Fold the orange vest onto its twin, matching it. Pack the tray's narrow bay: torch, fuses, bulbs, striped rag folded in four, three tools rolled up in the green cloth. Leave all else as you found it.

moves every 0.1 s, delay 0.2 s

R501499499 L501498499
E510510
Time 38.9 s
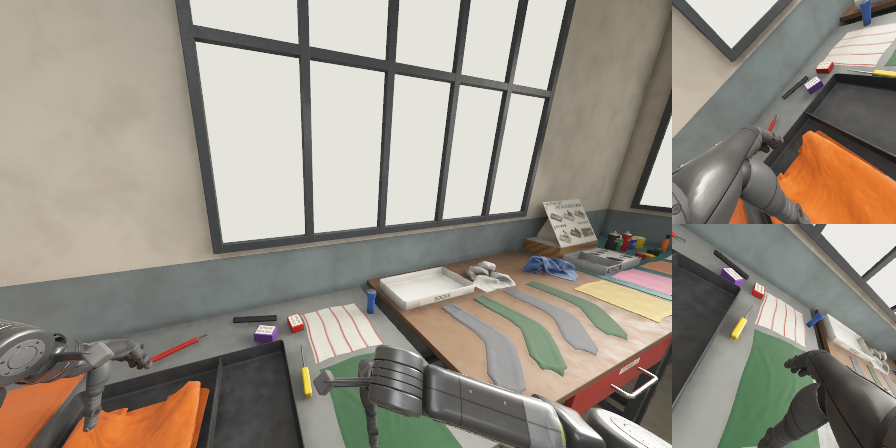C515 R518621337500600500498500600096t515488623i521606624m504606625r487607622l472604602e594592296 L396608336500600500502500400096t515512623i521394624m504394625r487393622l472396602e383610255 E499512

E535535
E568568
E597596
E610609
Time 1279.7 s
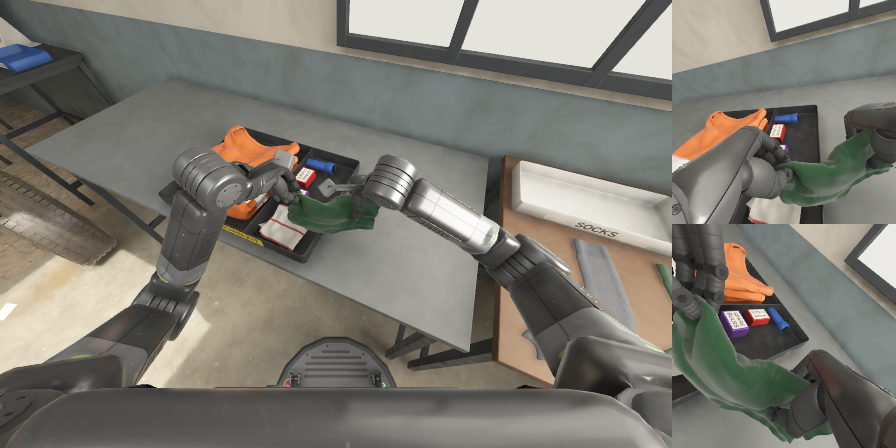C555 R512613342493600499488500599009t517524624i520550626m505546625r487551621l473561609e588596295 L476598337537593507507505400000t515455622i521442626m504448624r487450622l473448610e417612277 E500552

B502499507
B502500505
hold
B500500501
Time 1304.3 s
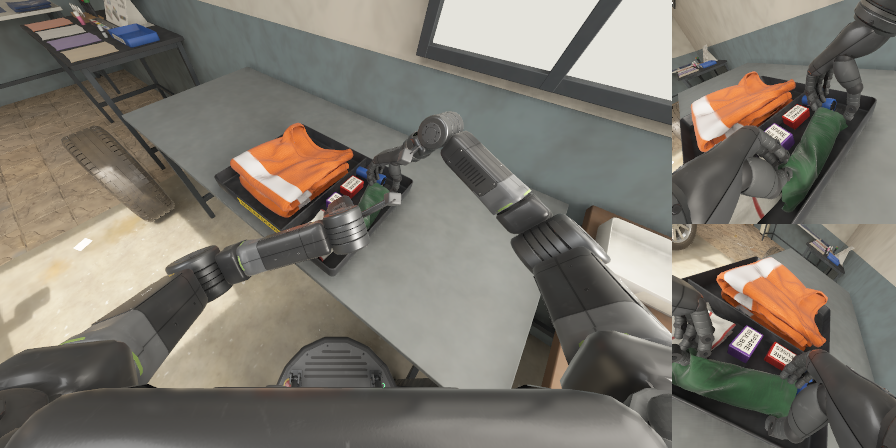C555 R540621371500599488427508568056t516512625i521582626m504583626r488583622l472585609e600587299 L518627341532593519540505408000t516454622i523442626m504448624r487451622l473448610e438608296 E500552

R507483501500501502500
R508484501499502502500
R508485501499502502500
R508488500499502502500
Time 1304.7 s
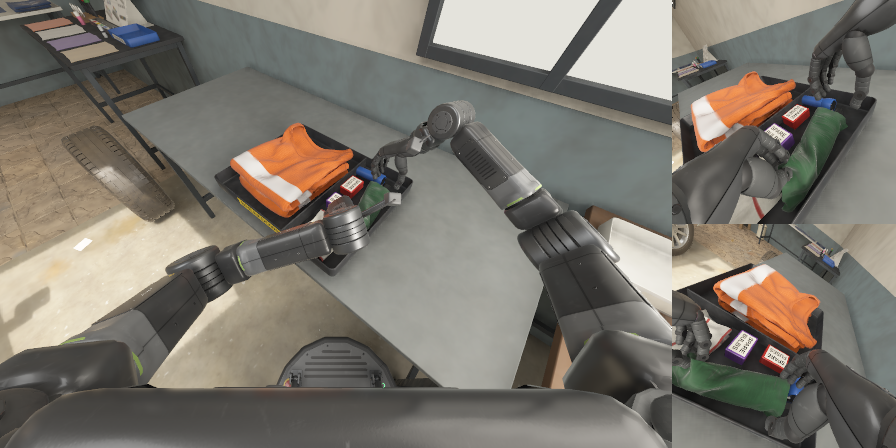C555 R542615371497599487428507569056t516512625i521582626m504583626r487583621l472585609e601586298 L518627341532593519540505408000t516454622i523442626m504448624r487451622l473448610e438608296 E500552

R508489500500502502500
R506492500
R504494500500501501500
hold
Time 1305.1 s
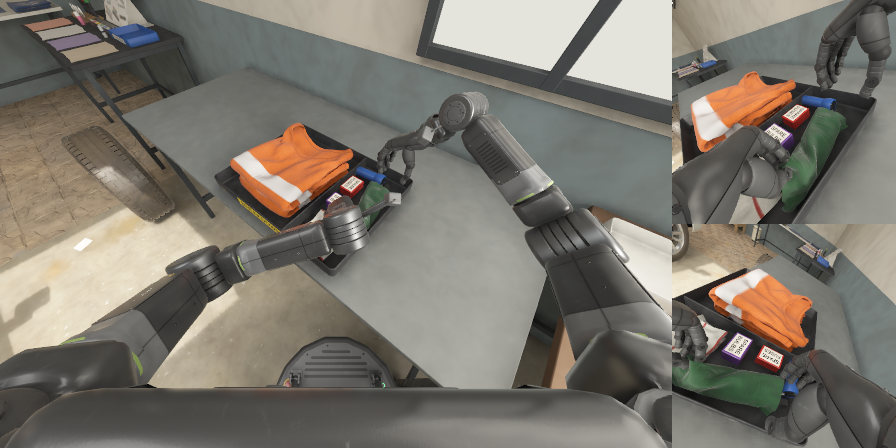C555 R546611372494599487430505571056t515512625i521582626m504583626r487583621l472585609e603584298 L518627341532593519540505408000t516454622i523442626m504448624r487451622l473448610e438608296 E500552

hold
R499498499
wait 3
Rt504502500i500504500
Rt530518498i501519498m500511501r500505501l500501500
Rt550541486i503538489m500534499r499519500l498507498
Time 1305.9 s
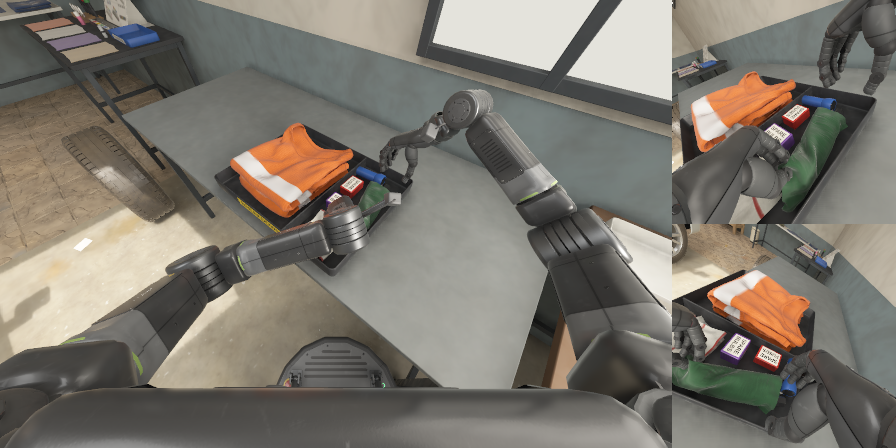C555 R546610372493599486430505571056t516512625i521582626m504583626r487583621l472585609e603583298 L518627341532593519540505408000t516454622i523442626m504448624r487451622l473448610e438608296 E500552

Rt547561468i505546479m500554488r497540492l493519492
Rt517568456i504534480m501547483r496546484l491527485
Rt486555462i502518487m501534478r497534483l492525483
Rt482530480i501509492l494519484
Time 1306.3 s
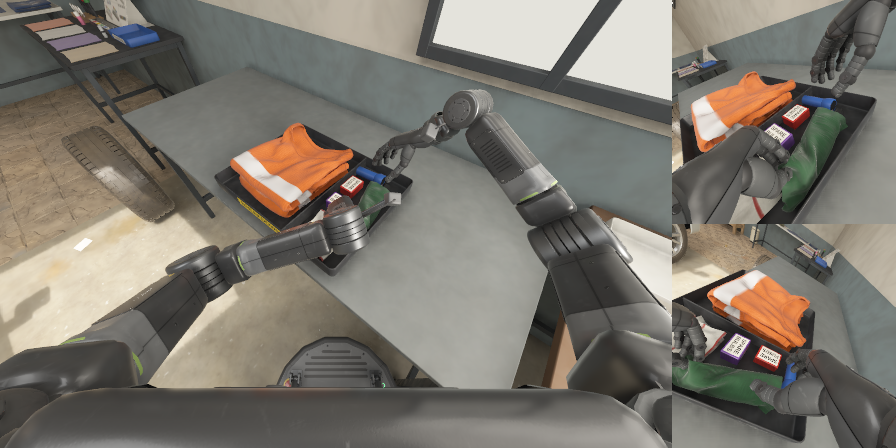C555 R546610372493599486430505571054t567550611i524620615m504619624r486605621l469594607e603583298 L518627341532593519540505408000t516454622i523442626m504448624r487451622l473448610e438608296 E500552

Rt489511493i501504497m500506494
Rt498496506i501494505m500481513r500494505l499502497
Rt495488514i502482515m500425520r503447517l503477515
Rt487482517i502478516m501395483r506406491l511434512
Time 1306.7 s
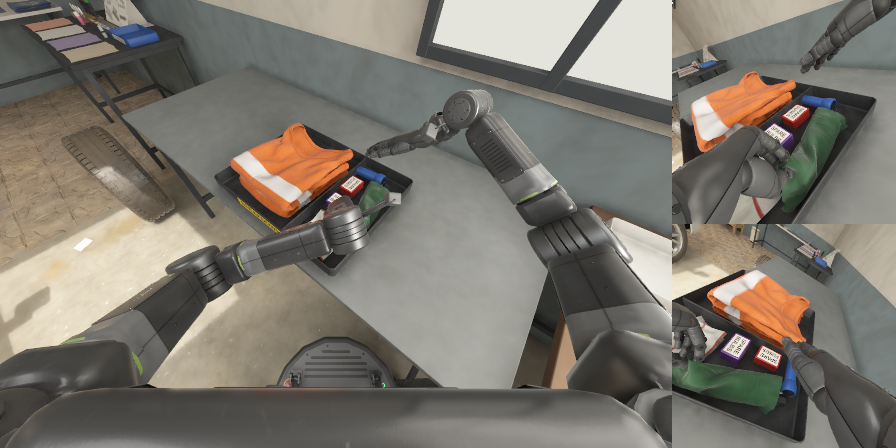C555 R546610372493599486430505571027t557603575i527640601m504651604r483639604l460622586e603583298 L518627341532593519540505408000t516454622i523442626m504448624r487451622l473448610e438608296 E500552

Rt477482512i502483511m501418447r507415450l517420477
Rt483488506i501490505m501467445r503457444l512446452
Rt491493502i500492504
Rt498497500m500501491l502501484
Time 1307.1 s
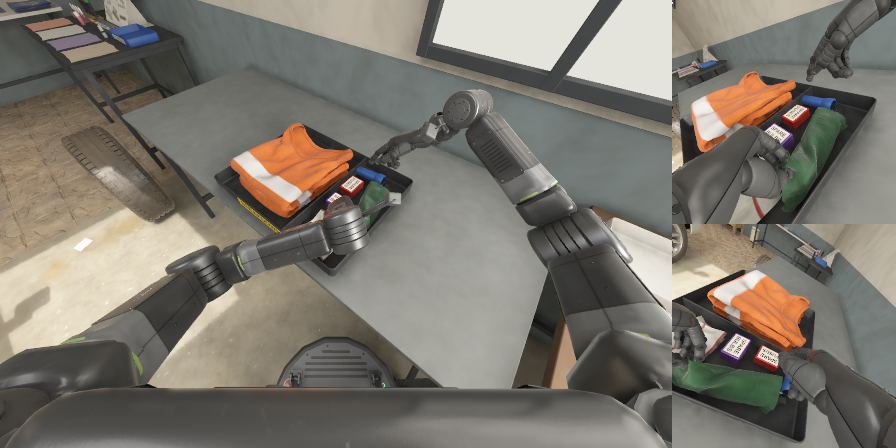C555 R546610372493599486430505571000t542586593i529618618m505544593r489544595l470553596e603583298 L518627341532593519540505408000t516454622i523442626m504448624r487451622l473448610e438608296 E500552

Rt500497501r500501494l501501496
R499498499500501499500t500498500
R499498500499503498500
R499498501498506497500t499500500
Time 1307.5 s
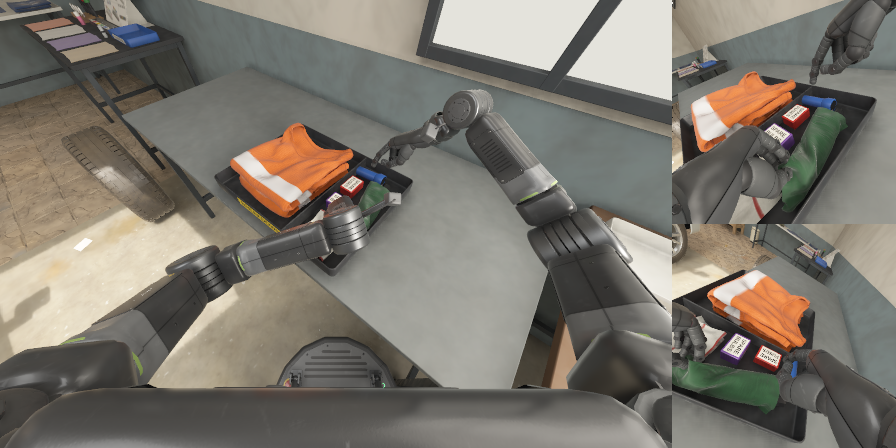C555 R546610372493599486430505571000t533579594i529610621m505540565r491536562l478537555e603583298 L518627341532593519540505408000t516454622i523442626m504448624r487451622l473448610e438608296 E500552

R499497502498509496500r500501499
R500497503497512495500
R500497503496514494500
R500497504496516493500
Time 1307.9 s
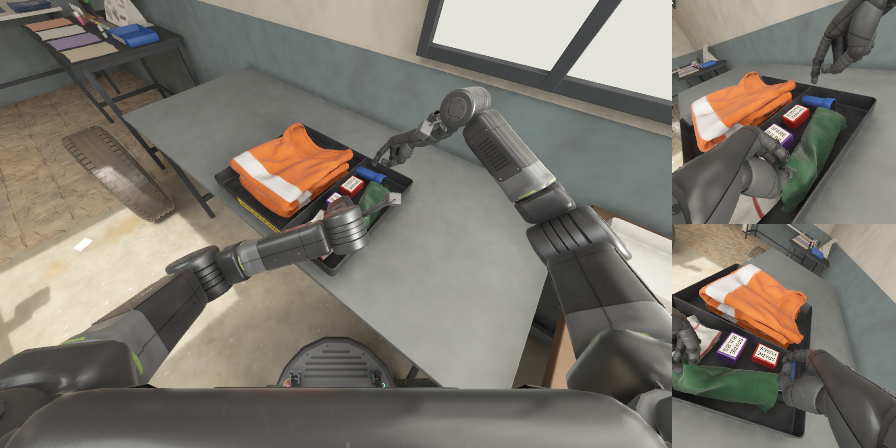C555 R546610373496599485436509576000t533578594i529610622m505540564r490537559l478538555e603582299 L518627341532593519540505408000t516454622i523442626m504448624r487451622l473448610e438608296 E500552

R500497504495516493500
R500498504495516494500
R500498503494517494500
R500499502494517494500
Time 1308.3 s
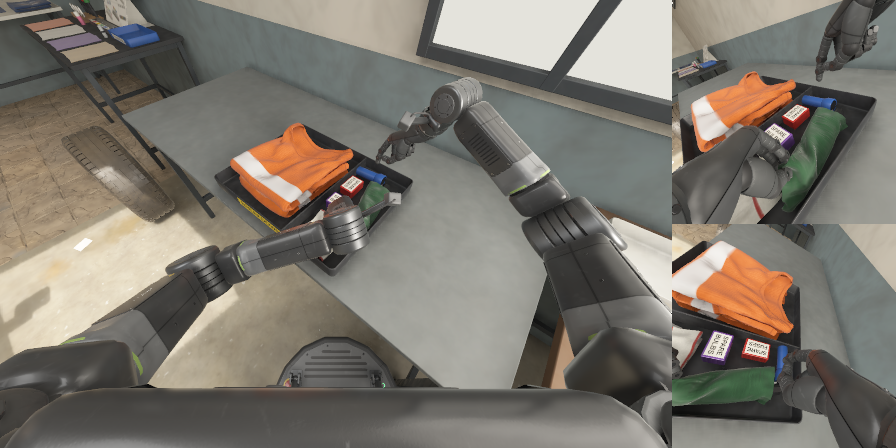C555 R547609374501598478457520588000t533578595i529610622m505540564r490538559l478538555e599579303 L518627341532593519540505408000t516454622i523442626m504448624r487451622l473448610e438608296 E500552

R499498502493516495500
R500499501493516495500
R499499501493516496500
R499499501493516496500
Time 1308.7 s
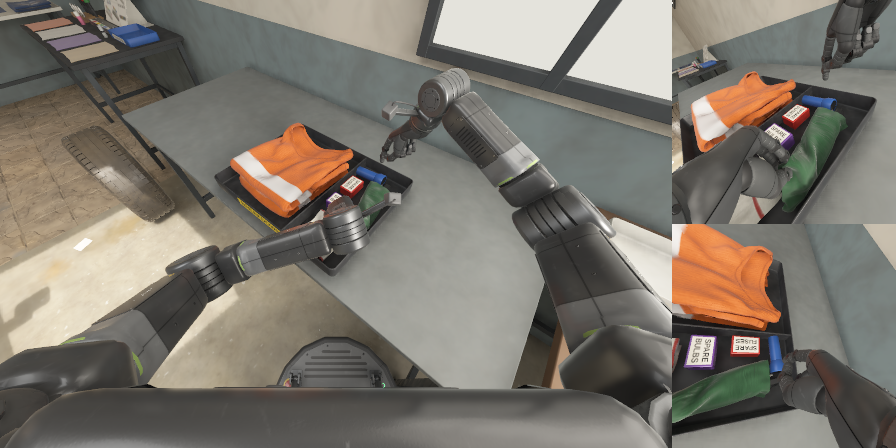C555 R548609375502595470477529593000t533578595i529610622m505540564r490538559l478538555e595577305 L518627341532593519540505408000t516454622i523442626m504448624r487451622l473448610e438608296 E500552

R500500500493516496500
R500500500492516497500
R500501500492517498500
R499500500492517498500e486491507
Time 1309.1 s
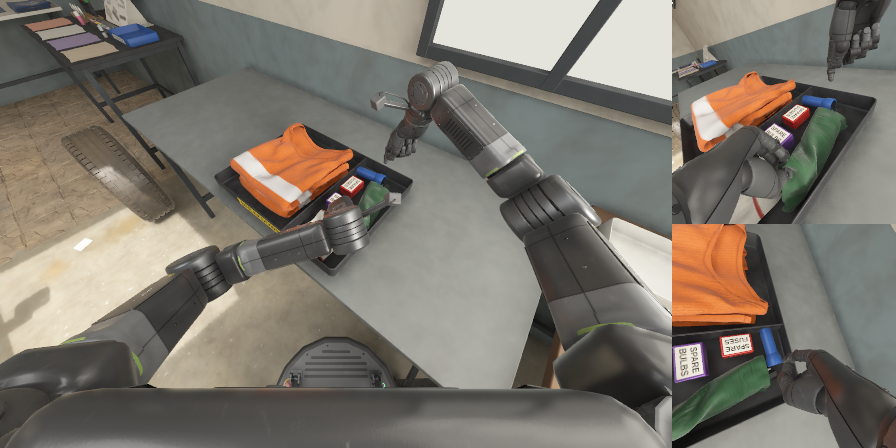C555 R548609376498591460502541591000t533578595i529610622m505540564r490538559l478538555e589574309 L518627341532593519540505408000t516454622i523442626m504448624r487451622l473448610e438608296 E500552

R500500500492516498500
R500501500492516499500
R500503500492516500500
R501507500493515500500
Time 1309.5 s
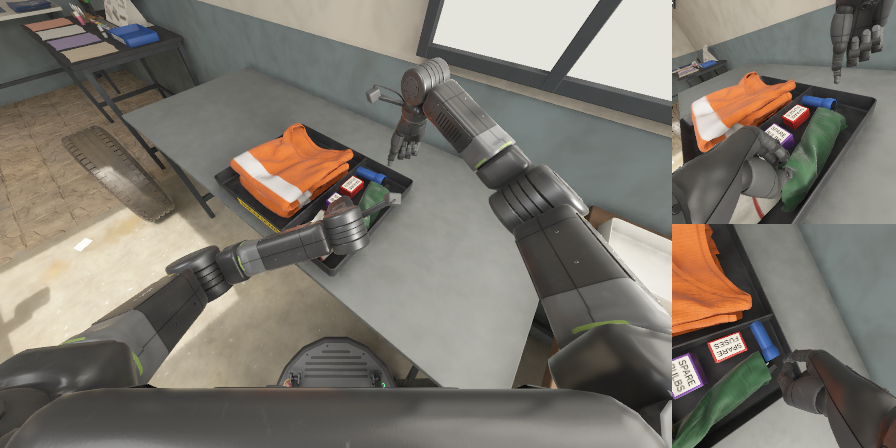C555 R548610376490586450523551583000t533578595i529610622m505540564r490538559l478538555e583571312 L518627341532593519540505408000t516454622i523442626m504448624r487451622l473448610e438608296 E500552

R501513499494512500500
R500519499496508500500
R499520499
R499518499
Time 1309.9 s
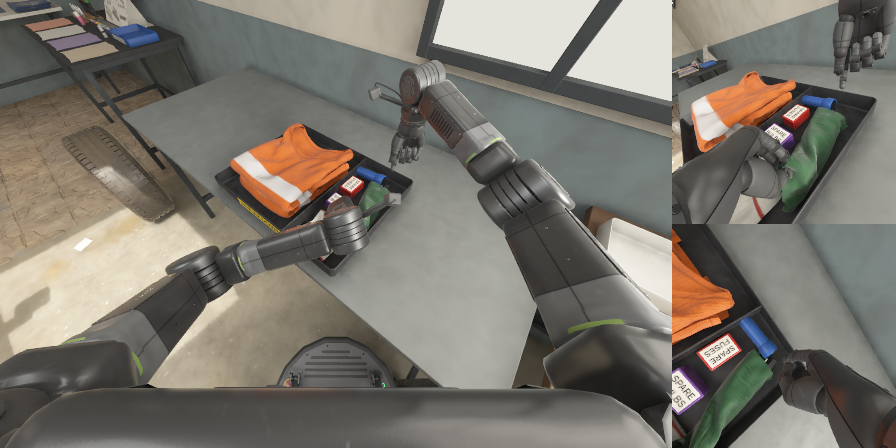C555 R548613376480582446537557573000t533578595i529610622m505540564r490538559l478538555e580571313 L518627341532593519540505408000t516454622i523442626m504448624r487451622l473448610e438608296 E500552

R500514499
R500509498500500500500
hold
hold
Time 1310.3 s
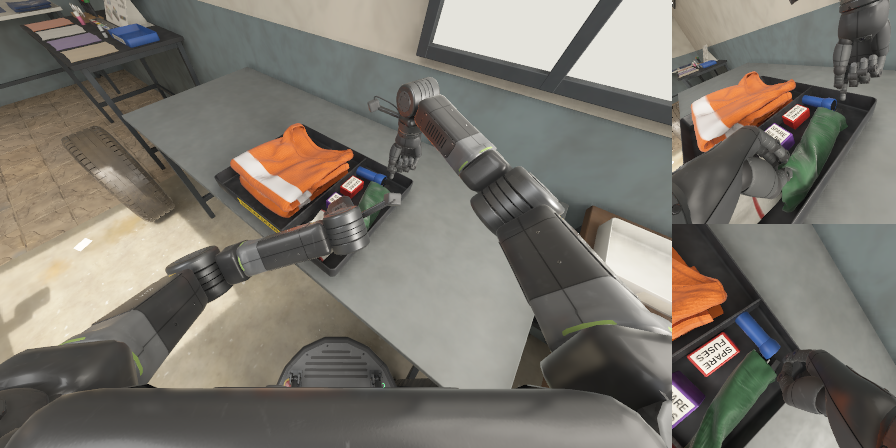C555 R548620376479581445539559571000t533578595i529610622m505540564r490538559l478538555e579575312 L518627341532593519540505408000t516454622i523442626m504448624r487451622l473448610e438608296 E500552

hold
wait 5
R500500500
R500501500
R499501500
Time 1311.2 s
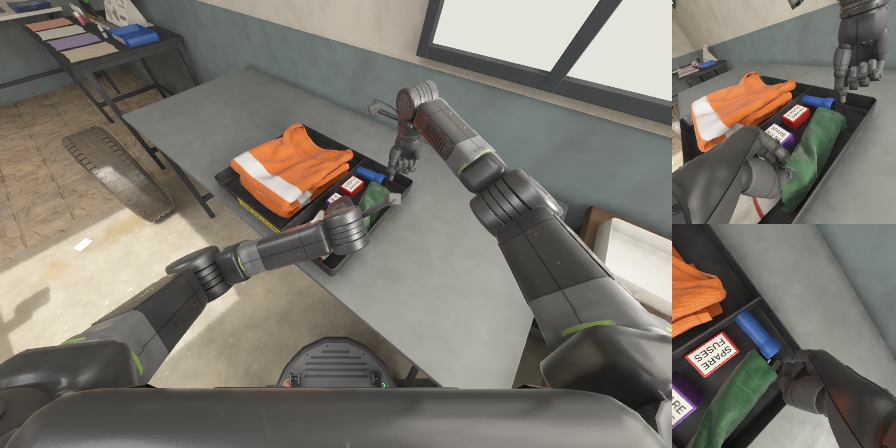C555 R548621376479581445539559571000t533578595i529610622m505540564r490538559l478538555e579575312 L518627341532593519540505408000t516454622i523442626m504448624r487451622l473448610e438608296 E500552

R499502500
R500503500501500501500
R500504500
R500504499
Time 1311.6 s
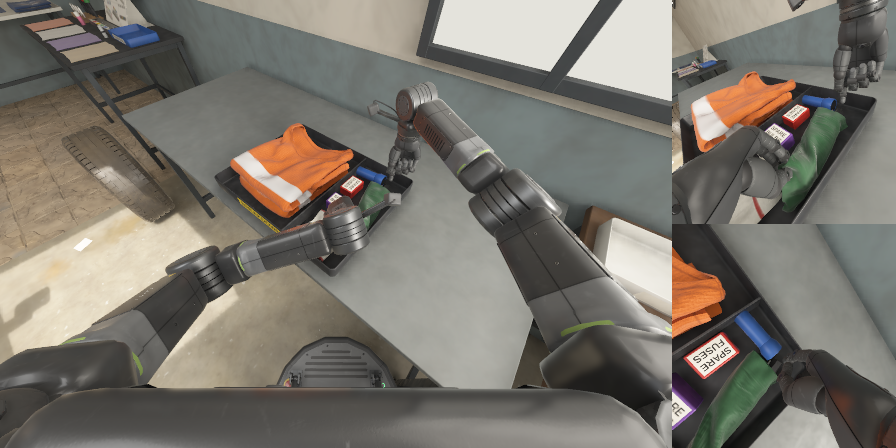C555 R548622376479581445539559571000t533578595i529610622m505540564r490538559l478538555e578575312 L518627341532593519540505408000t516454622i523442626m504448624r487451622l473448610e438608296 E500552

R500505499
R500505499
R500504499
R499504499
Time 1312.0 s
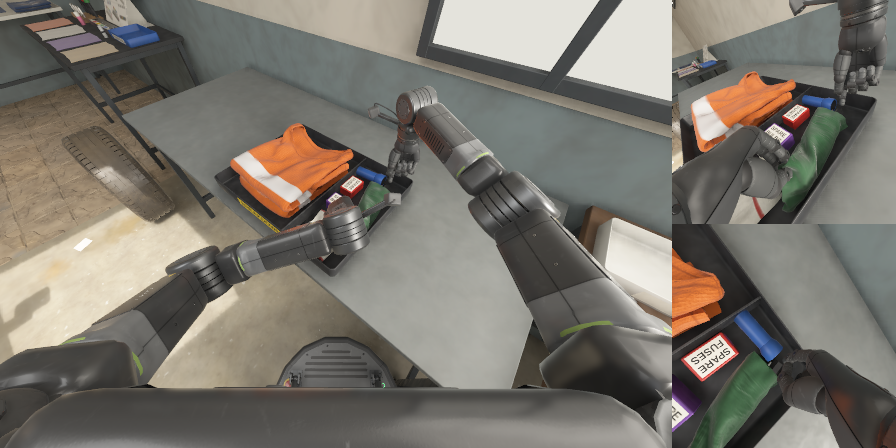C555 R548625376478581445538559571000t533578595i529610622m505540564r490538559l478538555e578577312 L518627341532593519540505408000t516454622i523442626m504448624r487451622l473448610e438608296 E500552

R499504499
R499504499
R500503499
R500503499
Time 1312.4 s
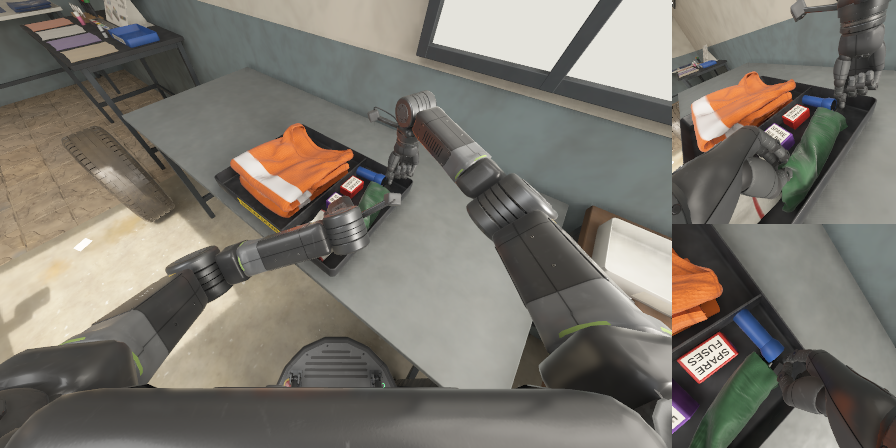C555 R548627376478581445538559571000t533578595i529610622m505540564r490538559l478538555e578577311 L518627341532593519540505408000t516454622i523442626m504448624r487451622l473448610e438608296 E500552

R500502499
R499502499
hold
hold
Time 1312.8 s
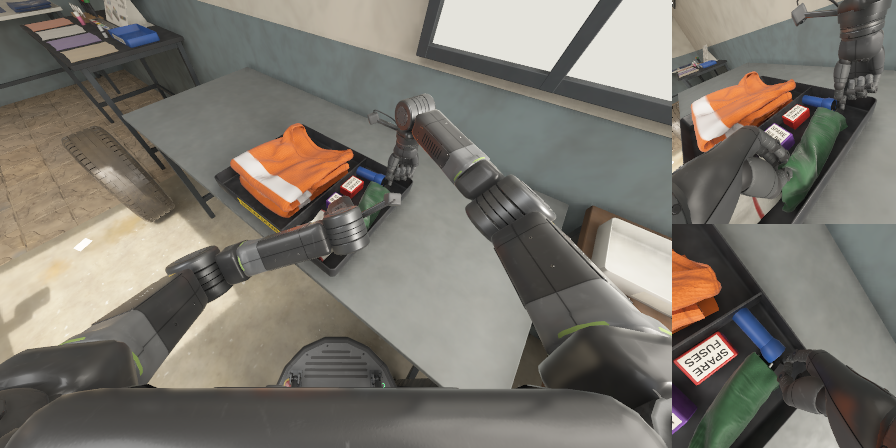C555 R548628376478581445538559571000t533578595i529610622m505540564r490538559l478538555e578578311 L518627341532593519540505408000t516454622i523442626m504448624r487451622l473448610e438608296 E500552

hold
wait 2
R499499498499500500500
R499498498
R499498497499500500500
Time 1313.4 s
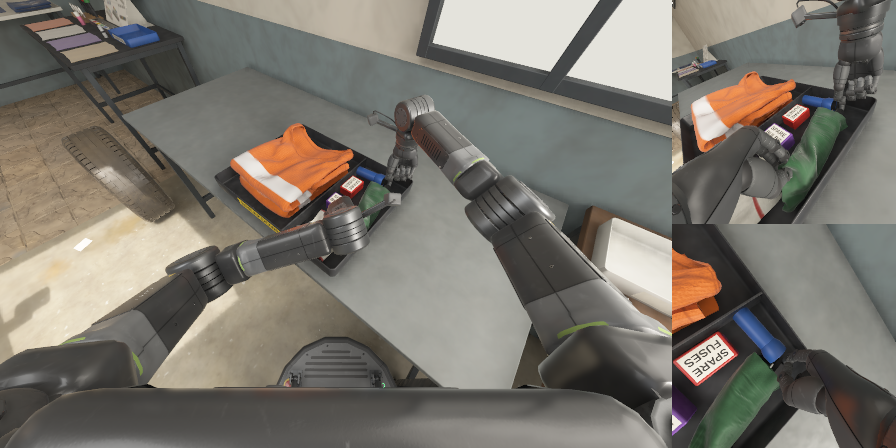C555 R548629376478581445539559571000t533578595i529610622m505540564r490538559l478538555e578578311 L518627341532593519540505408000t516454622i523442626m504448624r487451622l473448610e438608296 E500552

R499498497499500501500
R498498496498500501500
R498498496
R497498496498500501500
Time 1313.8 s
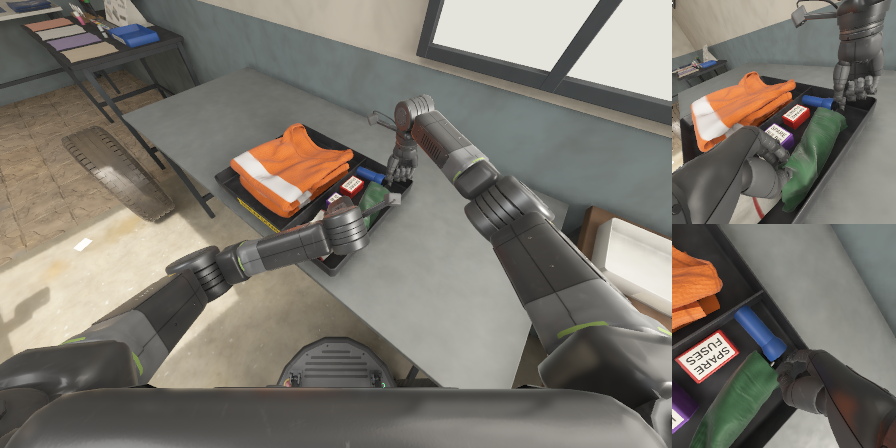C555 R548629376477580444538560570000t533578595i529610621m505540564r490538559l478538555e578578311 L518627341532593519540505408000t516454622i523442626m504448624r487451622l473448610e438608296 E500552

R498498496
R498498496498500501500
R498498496i500500499
R498498497498500500500
